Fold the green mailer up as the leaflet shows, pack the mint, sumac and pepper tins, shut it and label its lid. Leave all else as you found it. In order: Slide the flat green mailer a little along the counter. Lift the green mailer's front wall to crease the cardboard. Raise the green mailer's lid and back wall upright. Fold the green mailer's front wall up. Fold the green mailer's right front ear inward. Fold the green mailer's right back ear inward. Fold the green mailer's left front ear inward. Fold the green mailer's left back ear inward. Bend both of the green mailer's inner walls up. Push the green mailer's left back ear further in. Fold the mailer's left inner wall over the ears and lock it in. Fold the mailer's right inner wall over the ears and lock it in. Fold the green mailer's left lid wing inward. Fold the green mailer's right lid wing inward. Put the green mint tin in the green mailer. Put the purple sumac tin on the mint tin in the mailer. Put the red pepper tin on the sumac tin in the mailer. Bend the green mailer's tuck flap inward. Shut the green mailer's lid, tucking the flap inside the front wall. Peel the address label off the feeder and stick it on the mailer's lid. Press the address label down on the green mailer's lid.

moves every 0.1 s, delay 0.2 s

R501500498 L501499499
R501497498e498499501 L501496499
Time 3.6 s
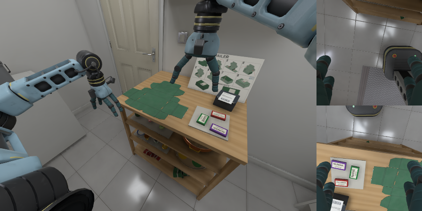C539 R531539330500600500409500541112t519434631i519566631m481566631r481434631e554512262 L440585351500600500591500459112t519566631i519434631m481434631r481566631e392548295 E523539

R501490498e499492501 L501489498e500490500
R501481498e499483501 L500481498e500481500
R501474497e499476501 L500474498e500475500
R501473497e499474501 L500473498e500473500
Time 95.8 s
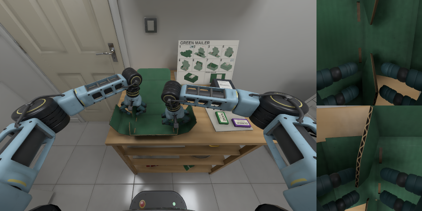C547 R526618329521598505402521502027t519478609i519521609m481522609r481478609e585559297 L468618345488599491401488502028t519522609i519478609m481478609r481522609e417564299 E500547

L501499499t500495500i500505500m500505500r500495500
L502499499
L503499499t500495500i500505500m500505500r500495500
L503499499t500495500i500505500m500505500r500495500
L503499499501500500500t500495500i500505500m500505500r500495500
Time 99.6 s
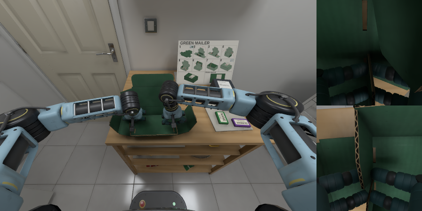C547 R523618329521598505402521502001t519491609i519509609m481508610r481492610e583559298 L470621341489592538401489496000t519507608i519493608m481493607r481507607e405566293 E500547

Rm500491493
Rm500492494r500509493 Lt500496497i500506495m500503501r500496499
Ri500491494 Lt500499499i500502498m500501500r500499499
Lt500501500i500499500m500499500r500501500
Lt500503500i500497500m500497500r500503500
Lt500505500i500495500m500495500r500505500
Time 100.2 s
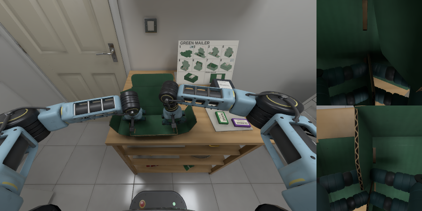C547 R523618329521598505402521502000t519493608i519507608m481507608r481493608e583559298 L470621341489592538401489496000t519507608i519492608m481493607r481508607e405566293 E500547

Lt500516500i500482501m500482502r500517502
L500500499500500500500t500517502i500483502m500482503r500517503
Lt500512502m500487503r500512503
Li500495501m500494502
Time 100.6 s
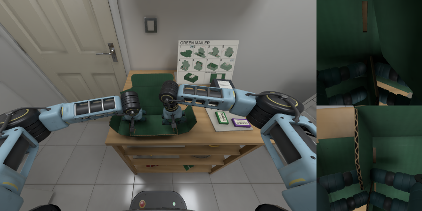C547 R523618329521598505402521501000t519493608i519507608m481507608r481493608e583559298 L470622340488592536401489496012t519514609i519486609m481487607r481514608e405567292 E500547

Lt500503501
Lt500502501
hold
L500499499
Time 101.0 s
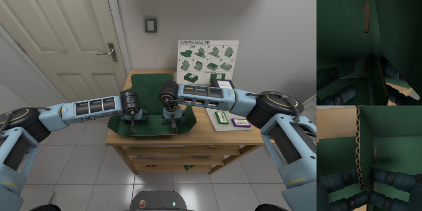C547 R523618329521598505402521502000t519493608i519507608m481507608r481493608e583559298 L470622340488592536401489496036t519526610i519474610m481474610r481526610e405567292 E500547

L500494497498500500500
L500489495496500499500
L501484493495500499500
L501483492494500499500t500500499
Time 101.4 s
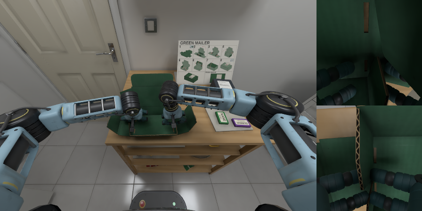C547 R523618329521598505402521502000t519493608i519507608m481507608r481493608e583559298 L470622340488593536401489496037t519527611i519474610m481474610r481526610e405567292 E500547

L501482492493501499500t500500499
L501480491493501499500
L500469486489501496500
L499458481486501492500
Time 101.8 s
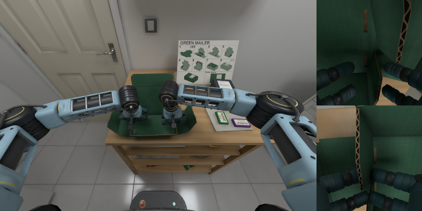C547 R523618329521598505402521502000t519493608i519507608m481507608r481493608e583559298 L470617338490595530401490497036t519526610i519474610m481474610r481526610e405565293 E500547

L492452479484502488500e482482490
L482452481484502483500e474484482
L467459486485502477500
L456468491487502471500
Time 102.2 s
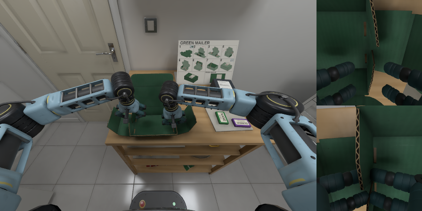C547 R523618329521598505402521502000t519493608i519507608m481507608r481493608e583559298 L469605333497598517400497499036t519526610i519474610m481474610r481526610e402561292 E500547

L452480495491502467500
L453490498496501465500
L454499499499501467500
L453506499500500471500
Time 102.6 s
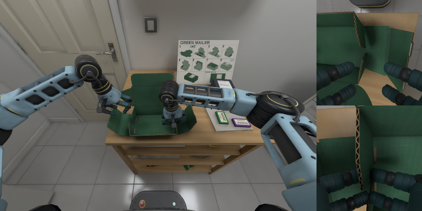C547 R523618329521598505402521502000t519493608i519507608m481507608r481493608e583559298 L458594329525597502403525501036t519526610i519474610m481474610r481526610e388558279 E500547

L453515499501499478500
L455526499501499485500
L468539499501499491500
L483548499
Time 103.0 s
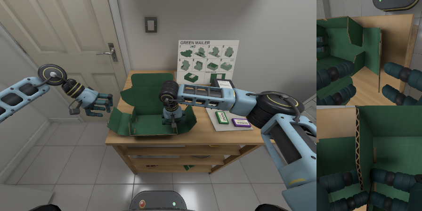C547 R523618329521598505402521502000t519493608i519507608m481507608r481493608e583559298 L444595329556583499417556501036t519526610i519474610m481474610r481526610e378559262 E500547

L494539499500500499500
hold
hold
hold
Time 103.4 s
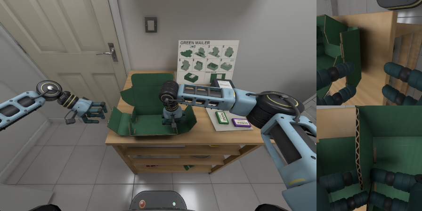C547 R523618329521598505402521502000t519493608i519507608m481507608r481493608e583559298 L436608330563578500422563500036t519526610i519474610m481474610r481526610e377561257 E500547

hold
hold
L501510497500499501500
L500520495
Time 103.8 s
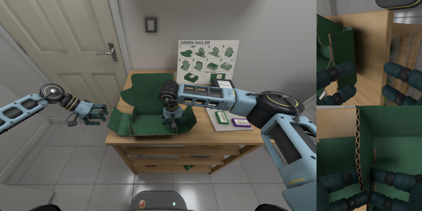C547 R523618329521598505402521502000t519493608i519507608m481507608r481493608e583559298 L436610330563578500422563500036t519526610i519474610m481474610r481526610e377561257 E500547

L499528494500498502500
L501529494500498503500
L510520496500498505500
L521509498500499506500
